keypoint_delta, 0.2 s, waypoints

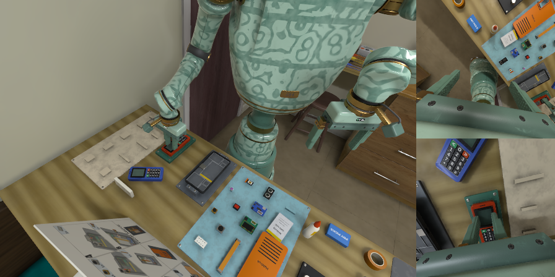R -96 621 549, -1 100 0, -80 -1 60, 26. L 355 397 378, 0 100 0, -100 0 -3, 110. Base. Camera 1483, 5 72 69, 100 -7 0

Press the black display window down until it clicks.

R499511500502500502502500502 L497500499501500500501499499 B500500500
